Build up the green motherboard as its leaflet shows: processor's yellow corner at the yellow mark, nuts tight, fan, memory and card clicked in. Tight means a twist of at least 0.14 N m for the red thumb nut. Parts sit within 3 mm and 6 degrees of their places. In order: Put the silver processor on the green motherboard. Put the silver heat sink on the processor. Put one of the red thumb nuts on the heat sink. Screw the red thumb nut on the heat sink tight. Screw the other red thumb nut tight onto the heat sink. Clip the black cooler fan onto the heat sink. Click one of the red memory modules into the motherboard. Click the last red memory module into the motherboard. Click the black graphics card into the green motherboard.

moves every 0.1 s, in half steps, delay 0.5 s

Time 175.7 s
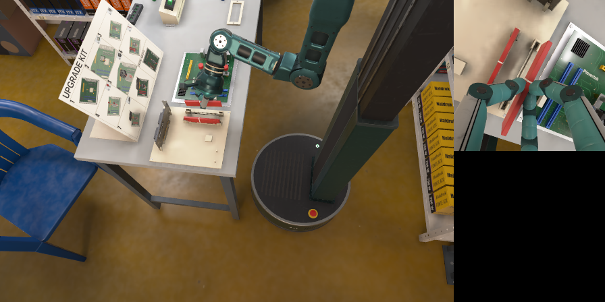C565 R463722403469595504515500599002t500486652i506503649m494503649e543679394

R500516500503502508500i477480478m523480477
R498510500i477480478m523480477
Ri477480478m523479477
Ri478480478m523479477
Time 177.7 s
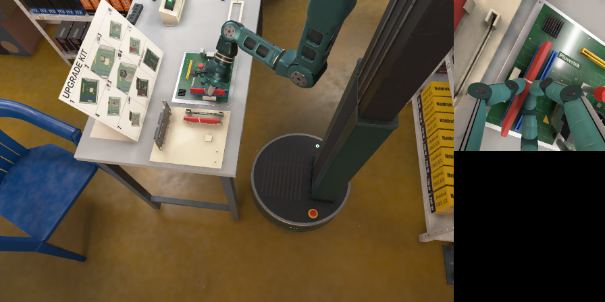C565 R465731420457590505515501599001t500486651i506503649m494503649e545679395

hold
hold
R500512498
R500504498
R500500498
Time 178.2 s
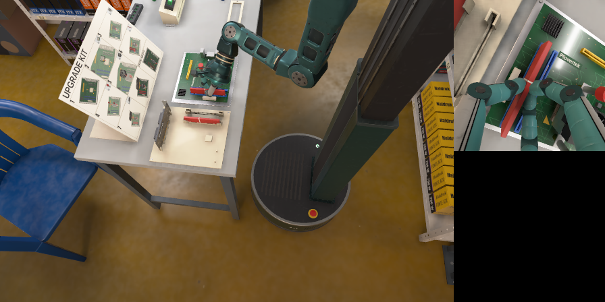C565 R465732420457590505515501599001t500486651i506503649m494503649e545679394

R500498498
hold
Rt500530480m529483472
R502498500
hold
Rt500524486i477487480m523487480
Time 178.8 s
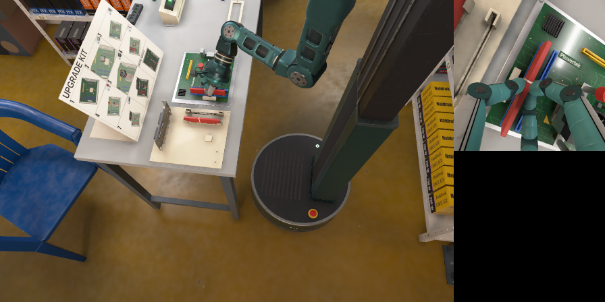C565 R465732420458591505515501599001t500486651i505503649m494503649e545679394

Rt500509496i491495494m509495494
R500500500t500499500i501500500m499500500
Rt500499500
Rt500499500i501501500m499501500
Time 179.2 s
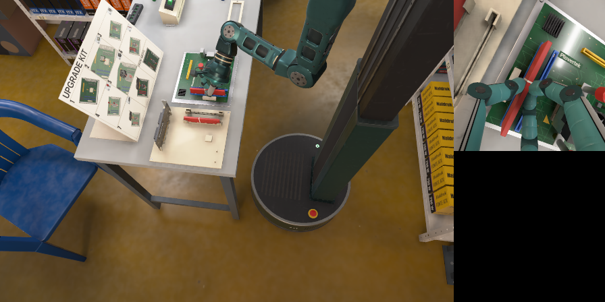C565 R465732420458591505515501599001t500486651i505503649m494503649e545679394

R500502498t500499500i502501500m498501500
Rt500497499i503502499m497502499
Rt500497499i503502500m497502500
Rt500499500
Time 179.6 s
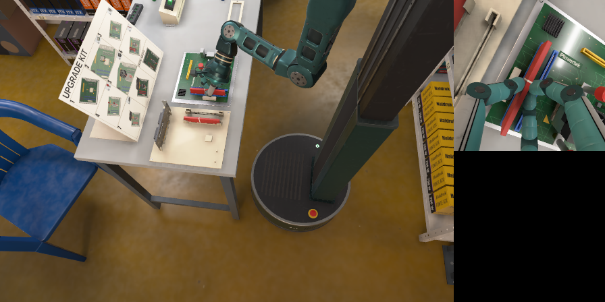C565 R465731420458591505515501599005t500484652i507504650m493504650e545679394

R500498500t500502500
R500484500i499500500m501500500
R500468500500502498500
R498464500495508489500
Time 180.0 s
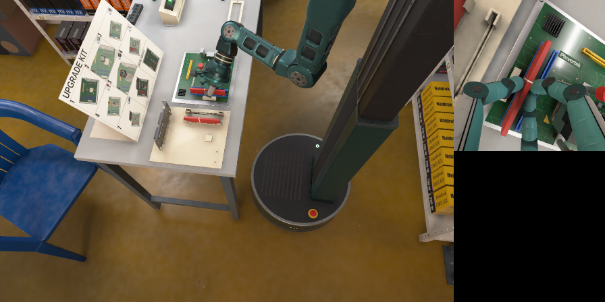C565 R465732420458591505515501599010t500481652i509505649m491505649e545679394

R496470496490512477500t500498500i503502500m497502500
R493476491489516471500t500497501i506504502m494503502
R493480487489518471500t500497501i507504503m493504503
R494486481489518471500i506503502
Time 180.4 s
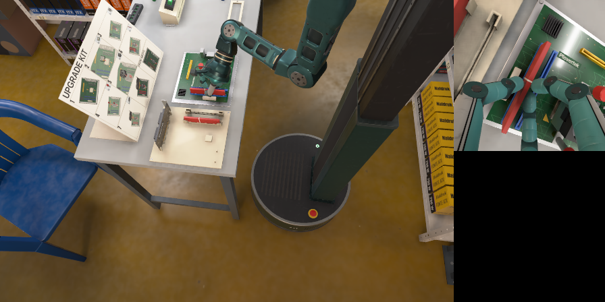C565 R465729420458591505515501599011t500482651i510506650m489506649e545679394

R494488477491520471500t500498500m497502501
R492490475493522471500
R491492473495524473500m498501500
R491494469497524474500
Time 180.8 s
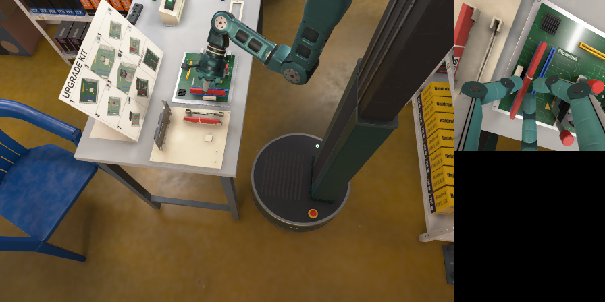C565 R465723418474597503525504597018t500480652i514508650m486508650e540679398

R492496465498526476500
R492498463502530480500
R492498459503532486500
R492498457505534492500
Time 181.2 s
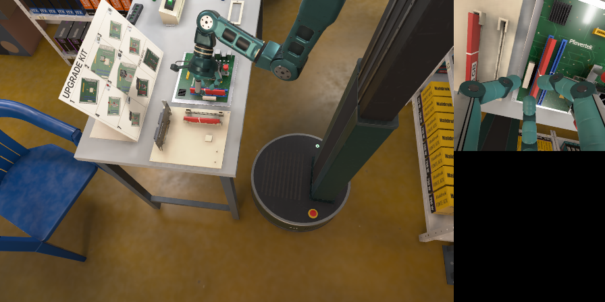C565 R464721413495600499541503591026t500478652i518510652m482510652e532677400

R493500455506536499500
R495504455508536503500
R494506457507534509500
R494510459505534513500
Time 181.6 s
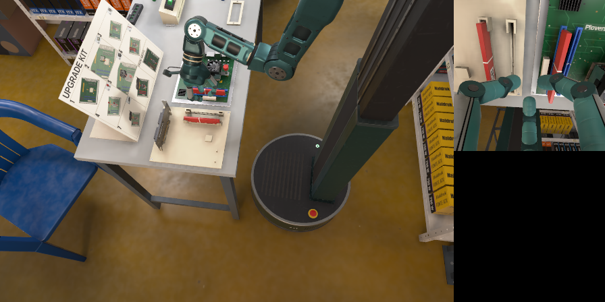C565 R463720406512599498558495581027t500478652i518510652m481511652e527676400

R496514461505532515500
R497520470503530512500
R498524480499526512500
R497520490499518508500
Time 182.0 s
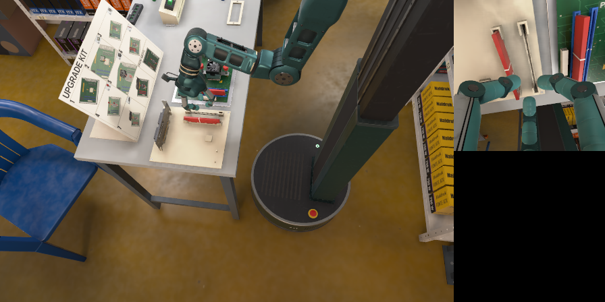C565 R461721396512599500577491563027t500478652i518511652m481511652e530677396

R498516496500510504500
hold
R500504500
hold
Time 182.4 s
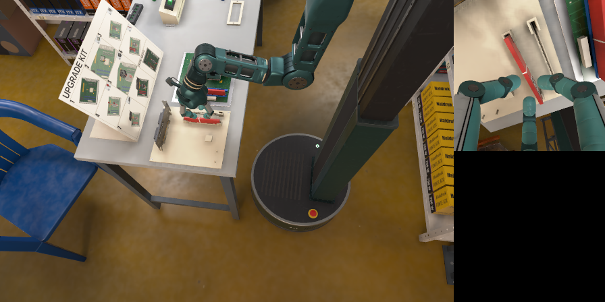C565 R460724389503600501590497543027t500478652i518511652m481511652e538679393

hold
hold
R502512500
R502524500t500502500i499499500m502499500
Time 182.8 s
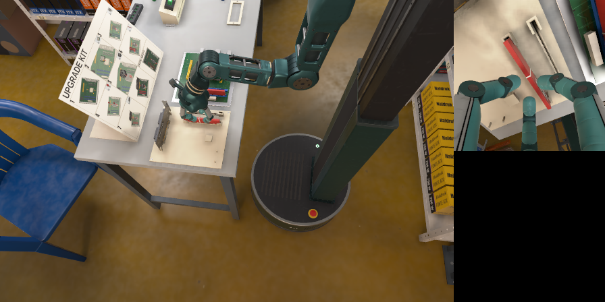C565 R459727388500600500593500537027t500478652i518511652m481511652e541679392

R500524500500502500500t500504500i497498500m504498500
R500518500
R500510500500500502500t500504500i497498500m504498500
R500506498t500504500i497498500m504498500
R500502500t500504500i497498500m504498500
R500500500t500504500i497498500m504498500
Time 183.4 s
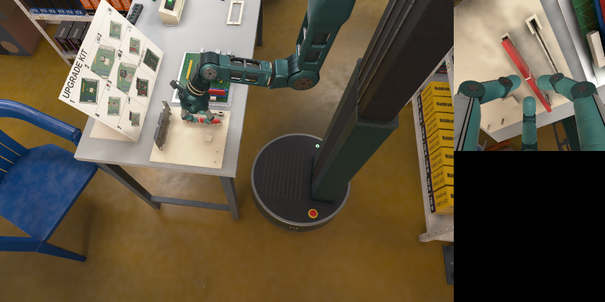C565 R460730388501600500593500537026t500478652i518510652m481511652e541679392

Rt500504500i497498500m504498500
Rt500502500i499500500m502499500
Rt500505497i493496496m507496496
Rt500510494i485491491m514492491
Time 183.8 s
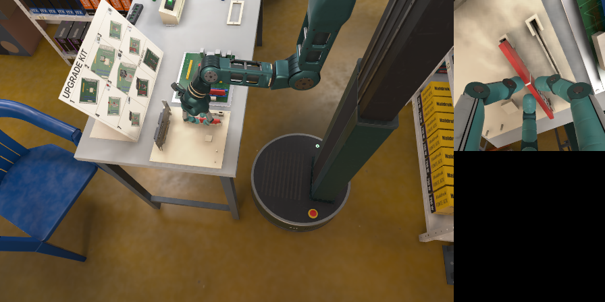C565 R460732388500600500593500536016t500484652i514508652m486508652e542679392

Rt500514492i480489487m518489487
R500498500
R500490502t500510494
R500480502
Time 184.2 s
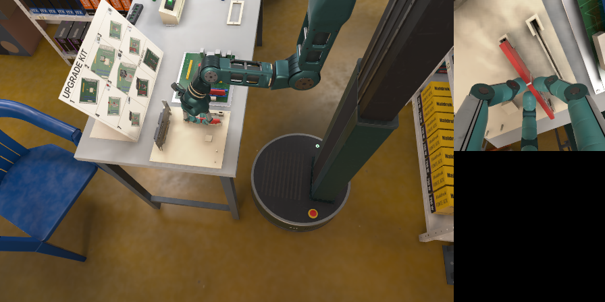C565 R460732388500600500593500536010t500487653i513508653m489506653e542679392

R500476502m514492490
R500476500
R498480500
R500488500
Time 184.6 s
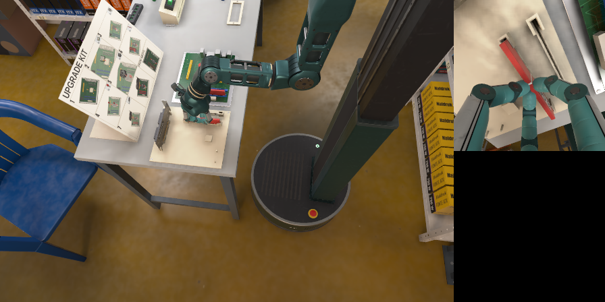C565 R460732388500600500593500536003t500492650i512507652m493504650e542679392

R500494500
hold
R500498500
hold
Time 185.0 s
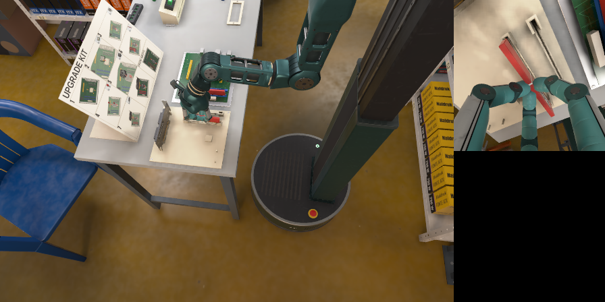C565 R460728388499600500593500536003t500493649i512507652m494504650e542679392

hold
hold
R500482502501500492500
R499462506500500482500
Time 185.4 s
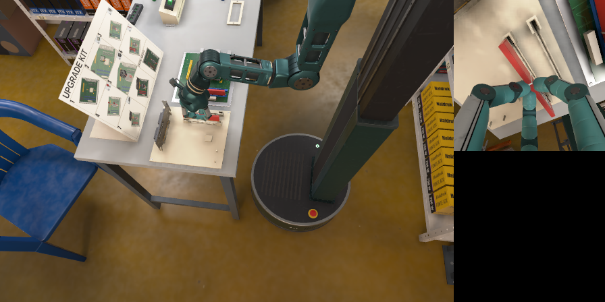C565 R460726388500600500593500536003t500493649i512507652m494504650e542679392

R498444522499500472500
R500438542497500466500
R505446569495502467500
R513464594490502475500
R517488606491502491500
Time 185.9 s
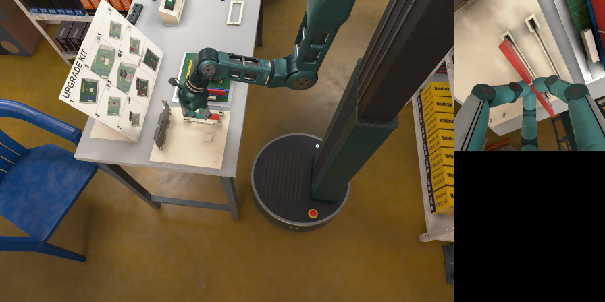C565 R460724388504600500593497536003t500493649i512507652m494504650e540679392

R519510607493500505500
R519538590498500518500
R515558570502502524500
R508560539506502525500
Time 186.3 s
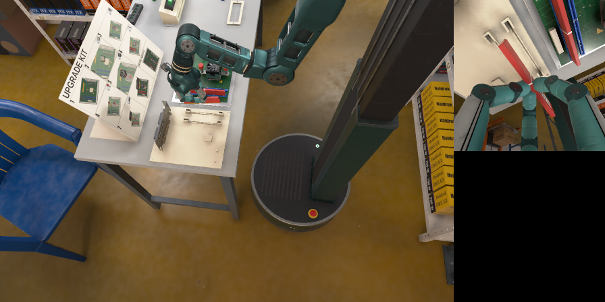C565 R461712399525597497591478536003t500493649i512507652m494504650e525676395

R504552517508500519500
R502536504507500513500
R500522502503500508500
R500510500
